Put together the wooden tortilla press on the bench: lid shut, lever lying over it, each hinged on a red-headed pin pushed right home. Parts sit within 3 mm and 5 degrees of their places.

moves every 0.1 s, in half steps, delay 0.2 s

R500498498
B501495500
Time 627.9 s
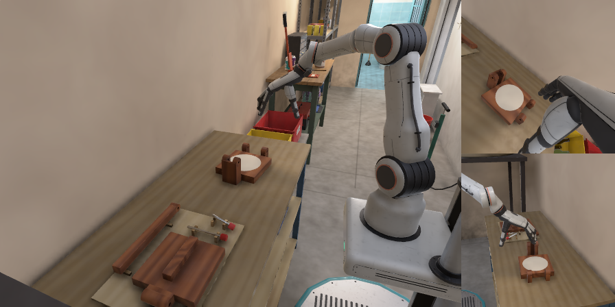C528 R551614557500600499405500533136t521485675i530648677m506649678r482650673l460647646e612529454

B503483500
B506468500
B508456499
B510448499
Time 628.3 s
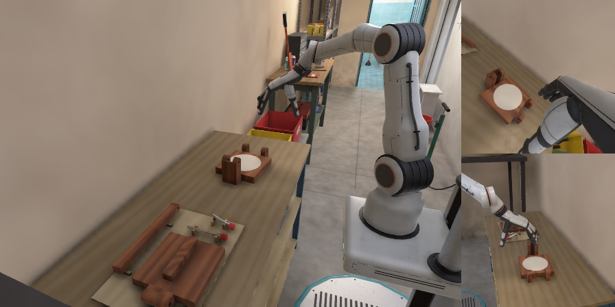C528 R552614561500600500405500533136t521485675i530648677m506649678r482650673l460647646e613529457

B510447499
B509452500
B507462500
B504477500
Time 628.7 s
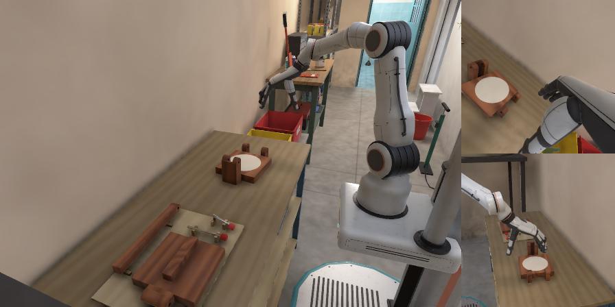C528 R555614582500600499406500533136t521485675i530648677m506649678r482650673l460647646e616529478

hold
hold
hold
hold
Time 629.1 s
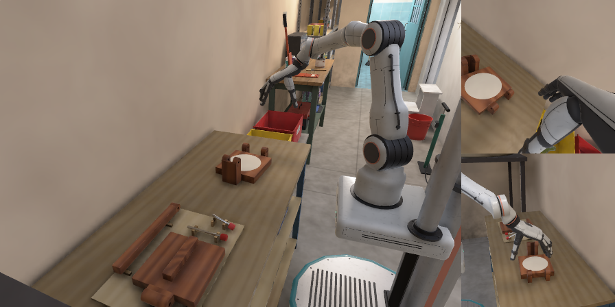C528 R557614593500600499406501533136t521485675i530648677m506649678r482650673l460647646e617529490

hold
hold
hold
hold
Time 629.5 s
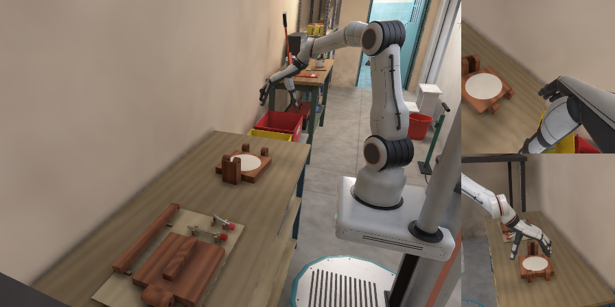C528 R557614593500600499406500533136t521484675i530648677m506649678r482650673l460647646e617529489

hold
Ri501500500m501500500r500482502l500495503
Ri503500500m502500500r500445491l503462510
Ri503500500m503500500r502415454l509421491
Rr504431429l510417449
Rr502471439l505453434
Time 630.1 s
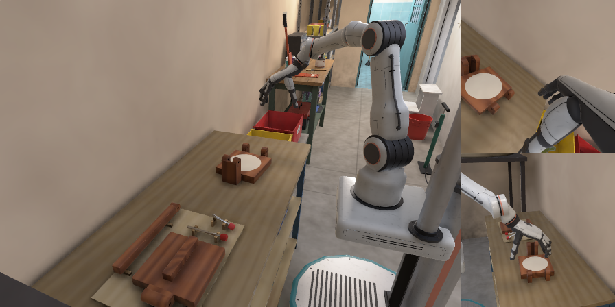C528 R557614593500600499406500533136t521485675i531648677m507649678r482624673l461634652e617529489

Rr501495472l500491455
Ri501500500l499503482
Rt500501500i501497501m500499500r501499494l501501493
R492502482t500506501i500491501m500493500
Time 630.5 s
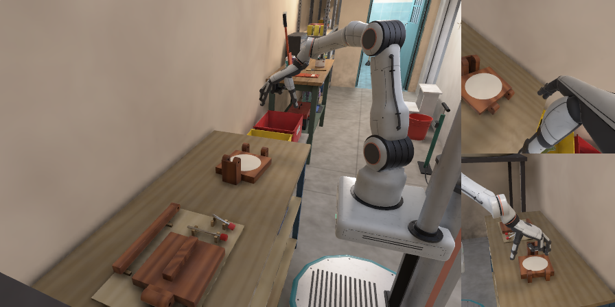C528 R557614593500600499406500533136t521484675i533648677m509649678r485558600l469554591e617529489

R481506458t500511501i500486501m500488500r500501496
R468510428t500515501i500488500m500488500
R456516403t500513500i500490499m500488500
R450518391500502500500t500512500i500489500m500488500
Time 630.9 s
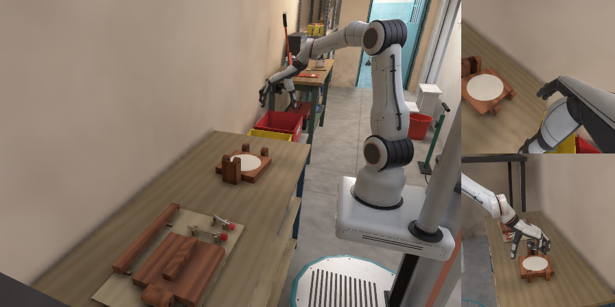C528 R555615589500600499406500533128t522491676i533638678m509642678r486557594l470555584e618528486

R449518389t500513500i500488500m500488500
R449518387t500513500i500487500m500488500
R448520384t500512500i500488500m500488500
R447520386500500502500t500510500i500488500m500488500
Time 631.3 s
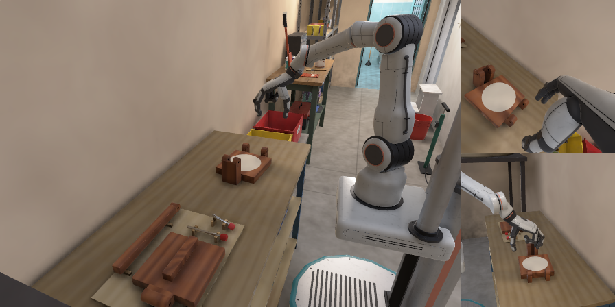C528 R544619567501600500406501534096t522508677i533623678m509626678r486557594l470555584e620525472

R449520389t500510500i500488500m500488500
R449518389t500509500i500495500m500488500
R449518389498500501500t500508500i500495500m500495500
R448518391t500502500m500496500
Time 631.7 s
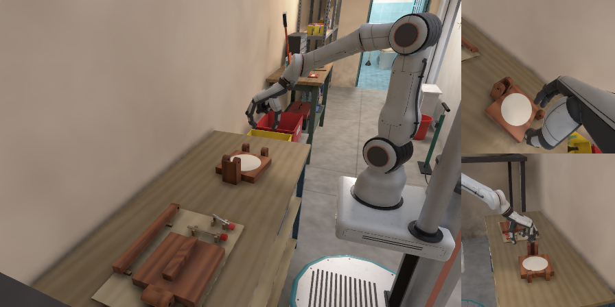C528 R534623546501600500406501534069t522521677i533609678m509613678r486557594l470555584e626524460

R451518396t500503500
R454516402500502502500t500504499i500498499m500496499r500500499
R458516410t499500500i500499500m500499500
R461514416t500503500i500498500m500498500
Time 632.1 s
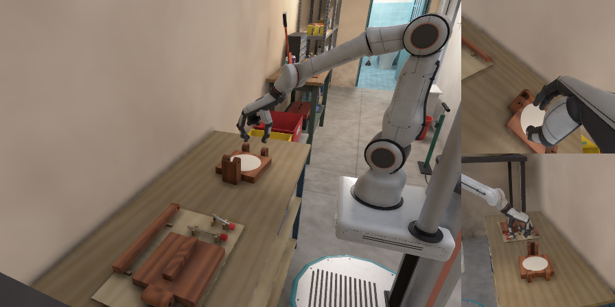C528 R521628519501600500406501535053t522529677i533602678m509603678r486557594l470555584e631524456

R462514419t501510499i500495500m500495499r500501497l501501497
R465512424t500501500i500501500m500501500r500500501l501500500
R466512426t500497500r500500501l500500501
R465514424t499494501
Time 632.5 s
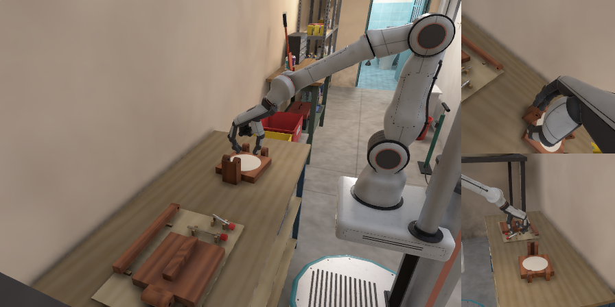C528 R512631501501600501407500536045t522534676i533599678m509600677r486557593l470555584e632524457

R465514424496500501500
R464514419
R461516414
R457516407
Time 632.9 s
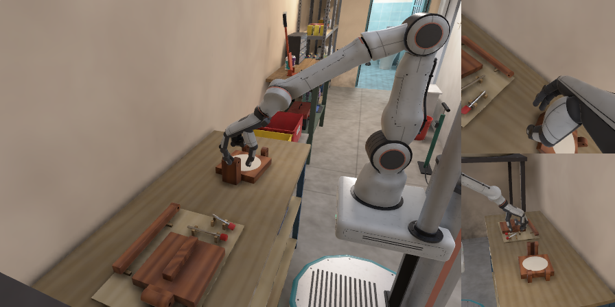C528 R504634484501600500407501536050t521531677i533602678m509602678r486557594l469555584e628524459

R453518398498502501500
R450518391
R449520389
R449520389
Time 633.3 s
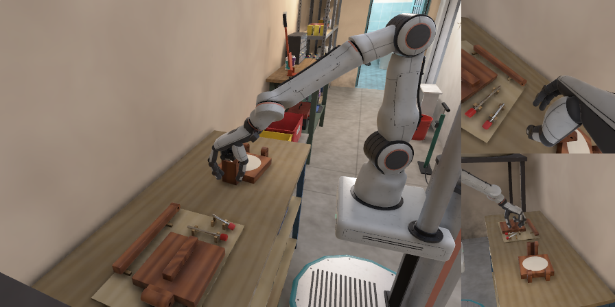C528 R496638467501600500407501536050t521531677i533602678m509602678r486557594l469555584e618524459

R450520391
R449518389498502501500
R450518391
R448518391
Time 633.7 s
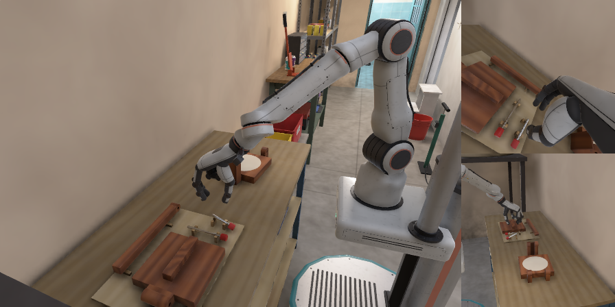C528 R482643439501600500407500537050t521531677i533602678m509602678r486557594l469555584e603527453

R448518391
R450518393500500502500
R453518396
R463514415
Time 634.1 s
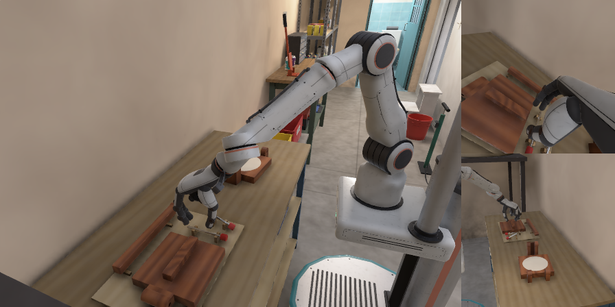C528 R471647415501600500408501538050t521531677i533602678m509602678r486557594l469555584e588534443

R472508438
R485502468
R496498491
hold
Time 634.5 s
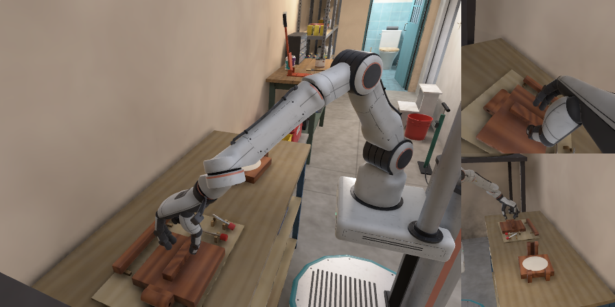C528 R462651396501600501408500538050t521531677i533602678m509602678r486557594l469555584e577543433

hold
hold
hold
hold
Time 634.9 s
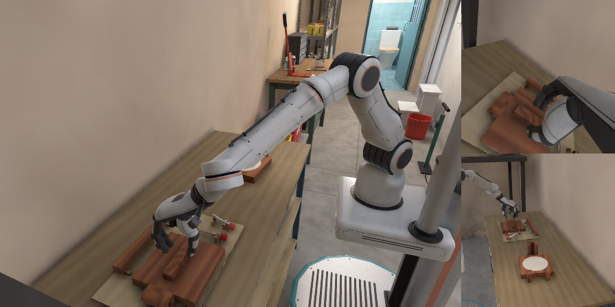C528 R461651395500600500407500538050t521531677i533602678m509602678r486557594l469555584e577544432

R503494503
hold
R503496503
hold
hold
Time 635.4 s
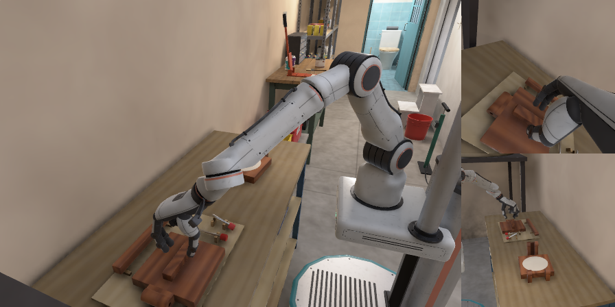C528 R461651395500600500407500538050t521531677i533602678m509602678r486557594l469555584e577543432

R498512508500502500500
R495528513
R497540512
R501540506
R501536502
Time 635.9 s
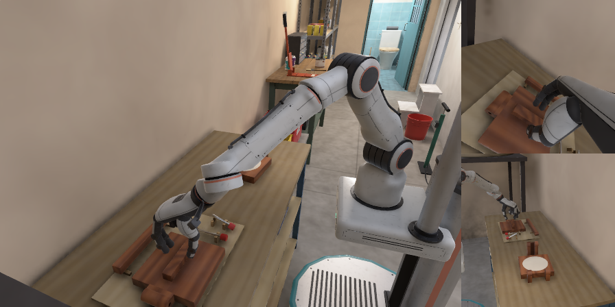C528 R460654396500600500408500539050t521531677i533602678m509602678r486557594l469555584e576544432

R502532500
R504520501
hold
hold
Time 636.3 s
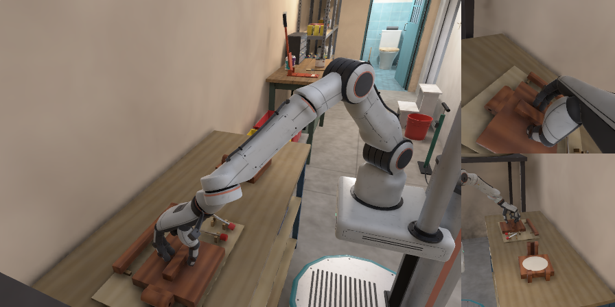C528 R460663397500600500408500539050t521531677i533602678m509602678r486557594l469555584e573547431

Rt500505500i500498500m500498500
Rt500507500i500495500m500495500
hold
Rt500505500i500495500m500495500
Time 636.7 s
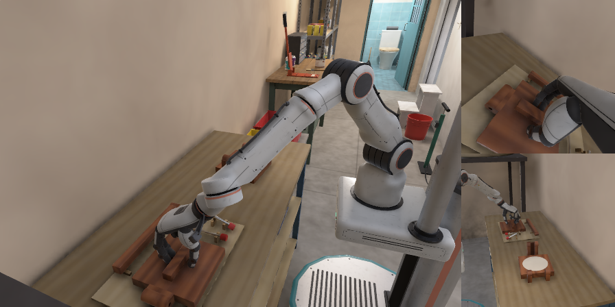C528 R460663397500600500408500539049t521532677i533602678m509602678r486557594l469555584e573547431

Rt500504500i500495500m500495500
Rt500504500i500501500m501500500
Rt500505500i500501500m500501500
Rt500505500
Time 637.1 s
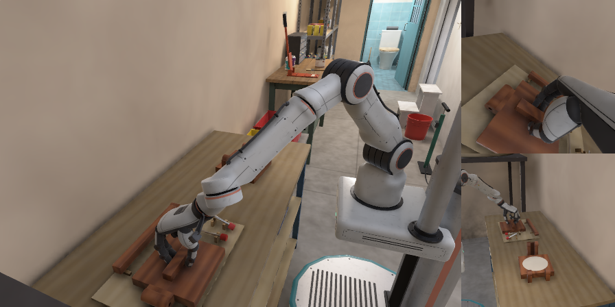C528 R460663397500600500408500539036t521539677i534596678m509597678r486557594l469555584e573547431

Rt500504500
Rt500504500
Rt500504500
Rt500504500
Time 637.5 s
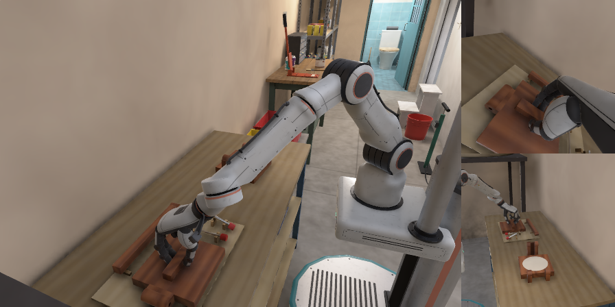C528 R460663397500600500408500539032t522545677i534598678m509598678r486557594l469555584e573547431

Rt500504500
Rt500505498i500496499m500496499
Rt501519493i499489497m500490496r500500496l501501497
Rt503531487i498483495m500484494l501501496
Rt504534486i498482495m499483494r500500496
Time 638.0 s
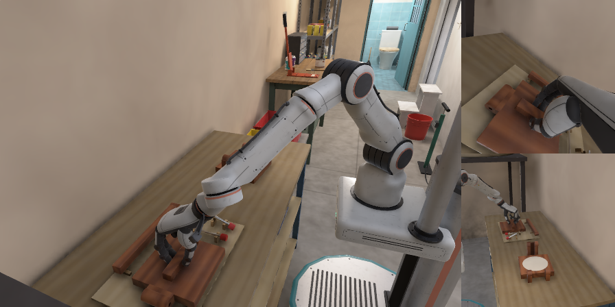C528 R460663397500600500408500539027t522549677i534598678m509598678r486557594l469555584e573547431

Rr500500496l501501496
Rr500500496
Rr500501496l501501497
Rr500501496l500501497
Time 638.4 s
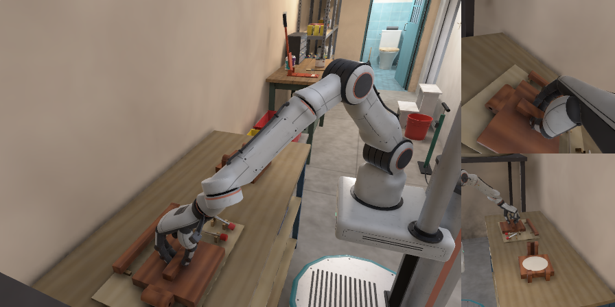C528 R460664397500600500408500539024t522551676i534596677m509596677r486557589l470557580e573547431

R501492502500502500500
R503470503r500501496l500501497
R504442509500506500500
R509416529498518501500r499501497l500501497
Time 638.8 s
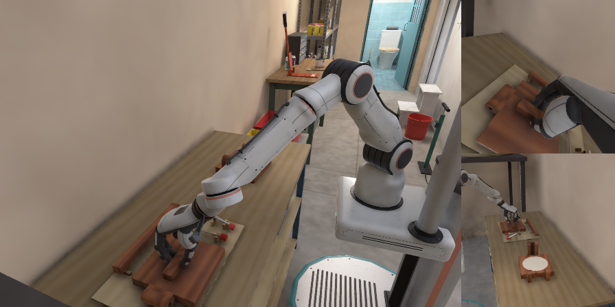C528 R460664397500600500408500539024t522551676i534596677m508596677r486558584l470558576e573547431

R518406552498530501500
R525428568500540500500r499502498
R526456572500544498500
R528472579500548498500
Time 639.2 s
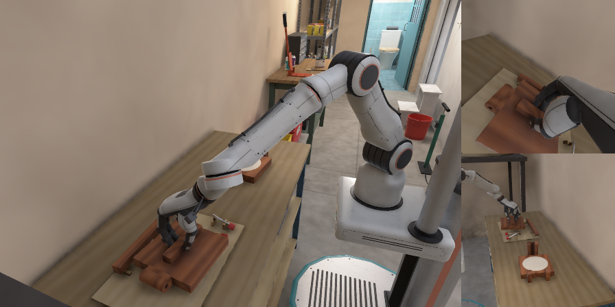C528 R462650403500600499414500551024t522550676i534596678m508596678r486559580l469559573e578542435

R528470579500548498500
R530468579500548498500
R528470579500548498500
R528470579500546498500
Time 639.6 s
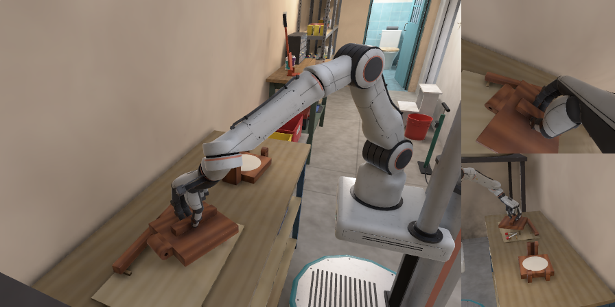C528 R468644419500600498436502577024t522550676i534596678m508596678r485560580l469559572e581539438

R528470579502548499500
R530470579502548499500
R528472579500548498500
R528470581500548498500
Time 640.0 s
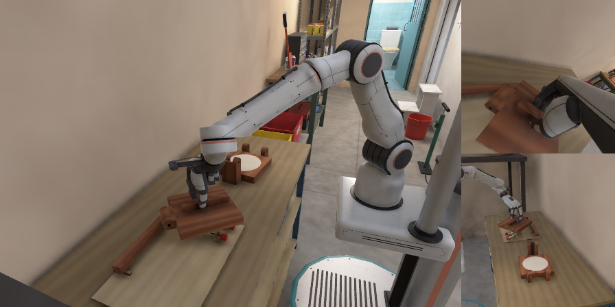C528 R474639436500600497467503594024t522550676i534596678m508596678r485560580l469559572e582537442

R528470579500546498500
R530470579500548498500
R530472579500548498500
R528472581500548498500
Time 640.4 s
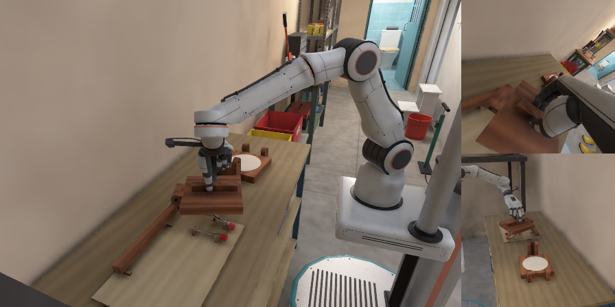C528 R480635452499600496502504600024t522550676i534596678m508596678r485560580l469559572e581537447

R528472581500548498500
R530472579500546498500
R530472579500546500500
R530476579502548500500
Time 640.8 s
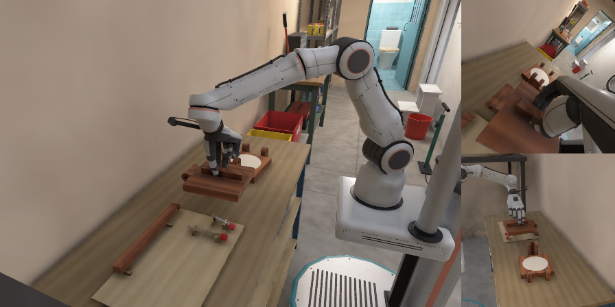C528 R486631469498600495537505593024t522550676i534596678m508596678r485560580l469559572e580537453

R530480579502548499500
R530486579500548498500
R530490579500548500500
R531492577500546500500
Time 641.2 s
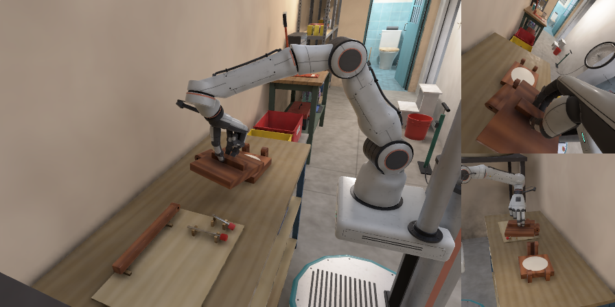C528 R493627485496600496567505574024t522550676i534596678m508596678r485560580l469559572e578538459

R531492577500546500500
R531494577502546500500
R529492577502546500500
R529492575500546500500
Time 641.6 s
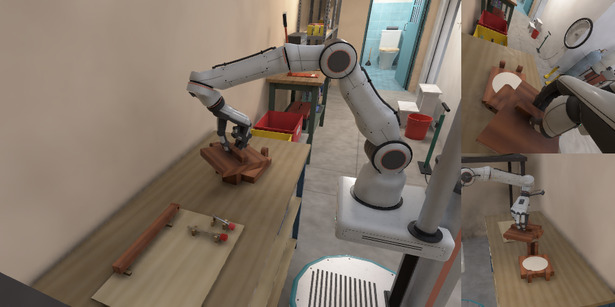C528 R499627502495600497589506546024t522550676i534596678m508596678r485560580l469559572e576540467

R531492577500548500500
R531494575500546500500
R531494575500546500500
R531492575500546502500
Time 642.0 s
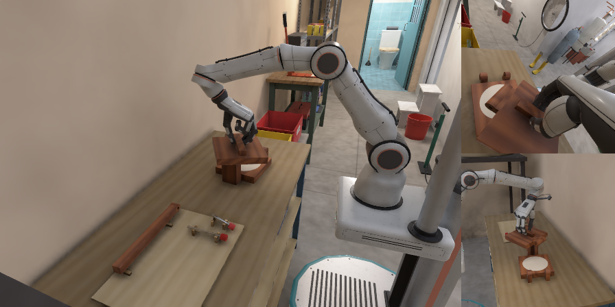C528 R505627519494600499599507512024t522551676i534596678m508596678r485560580l469559572e574543477

R530492573501546502500
R529492575502546500500
R528494573500544500500
R524502555500534502500
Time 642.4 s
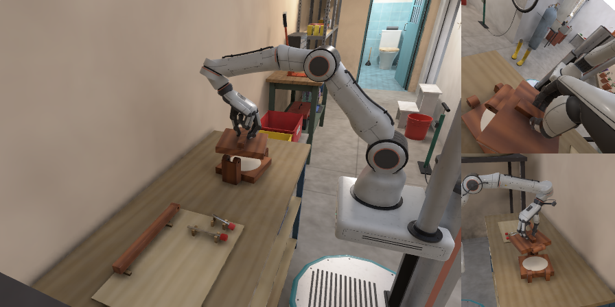C528 R511627535493600502597507477024t522550676i534596678m508596678r485560580l469559572e573547488

R518508535501522502500
R509504514502510500500
hold
R501492496500500500500
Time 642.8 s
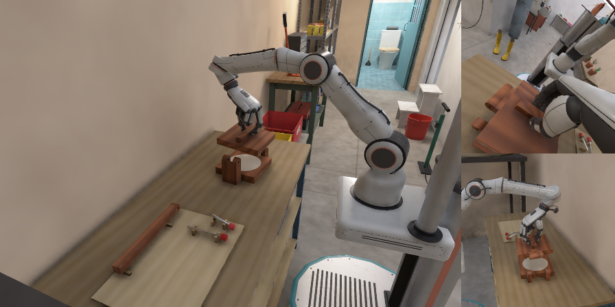C528 R515629548493600503587508452024t522550676i534596678m508595678r485560580l469559572e573552497

hold
hold
hold
hold
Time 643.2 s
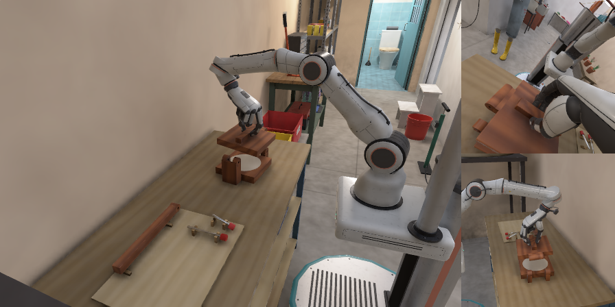C528 R516629549493600503587508451024t522550676i534596678m508596678r485560580l469559572e572553498

R503492497
R503492495
R503492495
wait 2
R493504504500498500500
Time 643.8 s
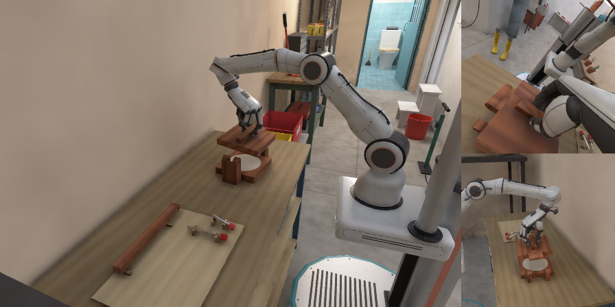C528 R516629548493600504587508451024t522550676i534596678m508595678r485560580l469559572e573552497

R483520512501496502500
R487540509t502533486i497482495m500483493r500501500
R498550500503500505500
R503546495
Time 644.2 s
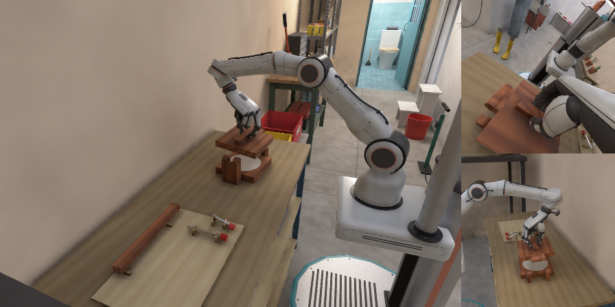C528 R513633550492600504587509452024t522550676i534596678m508595678r485560580l469559572e571555498

R503536495501500504500t504534485i498483495m499484493
R505516497
R504498499
hold
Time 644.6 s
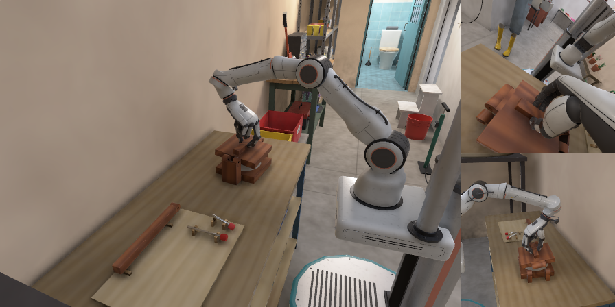C528 R513645549491599505587511452024t522551676i533596678m509596678r486561580l469559572e570556498

hold
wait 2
R503498497502500500500
R501502496
R500502498
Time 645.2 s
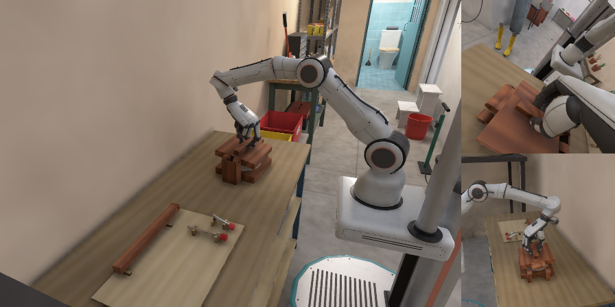C528 R513645550490599505587511452024t522551676i533596678m508596678r486561580l469559572e570555499

R502500499t503533486i498482495
R505498497
R505498495
R503498497500500498500
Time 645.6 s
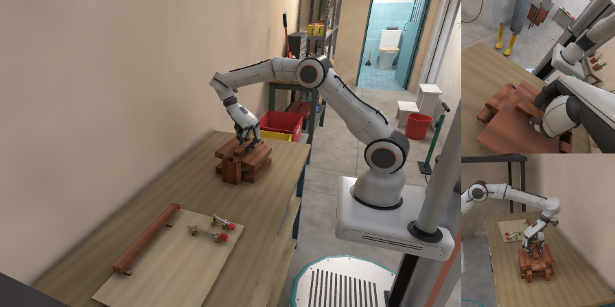C528 R513647549490599506587511452024t522551676i533596678m508596678r486561580l469559572e570555498

R503500497499500496500
R500502500497500495500
R498504501496500493500
R495508503494500490500
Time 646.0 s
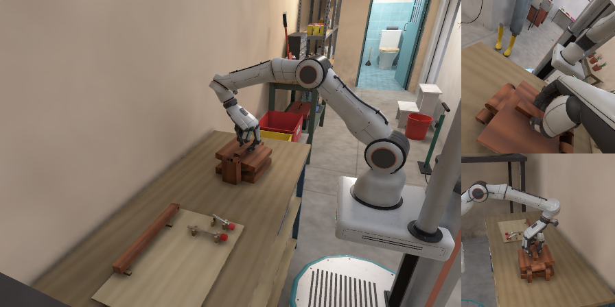C528 R513648549492599505587510452024t522551676i533596678m508596678r486561580l469559572e569556498

R493510502494500490500
R495512503496500491500
R498510501498500493500
R500510500
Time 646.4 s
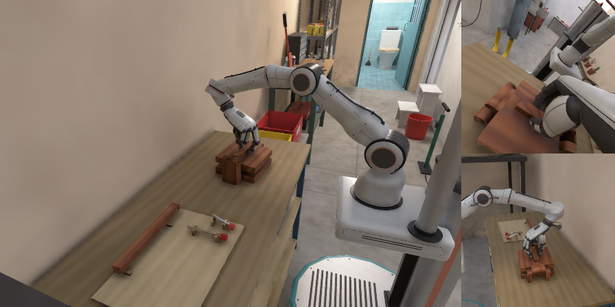C528 R512651549497600502588503452024t522551676i533596678m508596678r486561580l469559572e565564502

R502508499
R502506499
R502504499
hold
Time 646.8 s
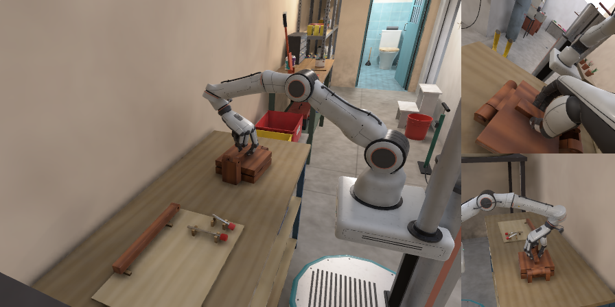C528 R512656550501600500588499452024t522551676i533596678m508596678r486561580l469559572e562569503

R502496499
hold
hold
R502492499
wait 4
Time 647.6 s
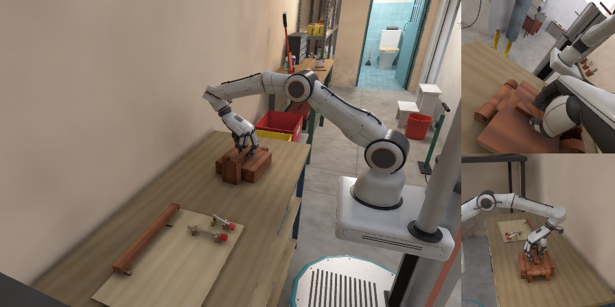C528 R512657550501600500588499452024t522551676i533596678m508596677r486561580l469559572e562569503

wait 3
R502498499t502524491i499487497m500489496
Rt500507498i500496499m500497499
Rt500499500i500501500m500501500r501500500l499500500
Rt500499500i500502500m500501500
Rt500499500i500502500m500502500
Rt500498500i500502500m500502500
Rt500492500i500505500m500506500r499499502l501500502
Rt500487500i500504500m500504500l502496504
Rt500490500i500501500m500501500r499497509l501499505
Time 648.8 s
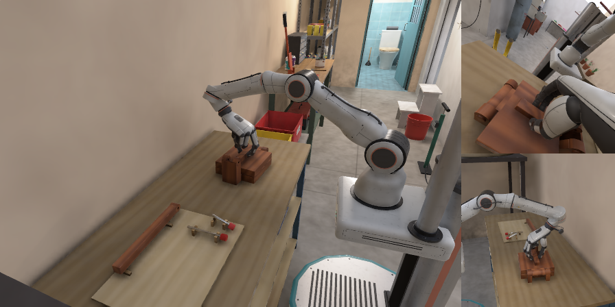C528 R512657550501600500588499452030t522547676i534599678m509598678r487561580l468559572e562569503

Ri500498500m500498500r500498506l501498508
Ri500497500m500497500l501499506
Rt500499500i500497500m500497500r500500503l500500504
Rl500500503
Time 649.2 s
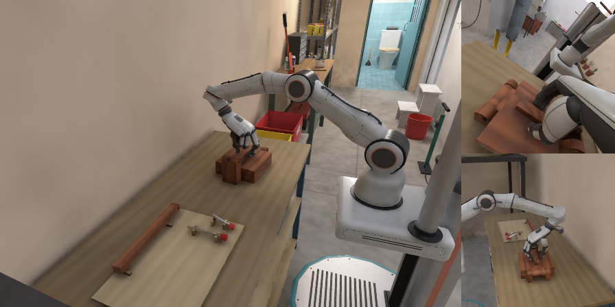C528 R512657550501600500588499452044t521536676i534601678m509601678r486558587l469557578e562569503

Rr500500503
Rr500500503
Rr500500503l501499501
hold
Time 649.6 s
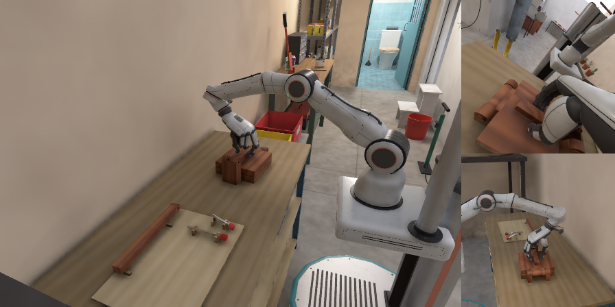C528 R512657550501600500588499452042t521535676i534598678m509598678r486558590l469556583e562569503

Rr500499501
R502498500
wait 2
R500494498t500499500i500501500m500501500
R500476498
